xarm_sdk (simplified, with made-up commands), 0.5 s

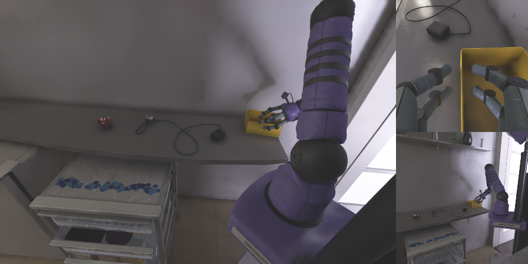R 336 -272 846, 63 49 -60, 62 -79 0, 27, tips 18 -22 147, 18 22 146, -18 22 146, -18 -22 146. Camera 18 445 1281, 59 -56 -58, -66 -75 5
arm.set_servo_cartesian([336.1, -271.8, 846.4, -179.7, -52.8, 37.8])
arm.set_gripper_position(185)
arm.move_thumb(18.4, -21.7, 146.5)
arm.move_index(18.4, 21.7, 146.2)
arm.move_middle(-18.4, 21.6, 146.4)
arm.move_ring(-18.4, -21.7, 146.4)

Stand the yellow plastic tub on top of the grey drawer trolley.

arm.set_servo_cartesian([339.6, -268.6, 834.5, -179.7, -52.8, 37.8])
arm.move_thumb(18.4, -21.8, 146.5)
arm.move_index(18.4, 21.8, 146.1)
arm.move_middle(-18.4, 21.7, 146.4)
arm.move_ring(-18.4, -22.5, 146.8)
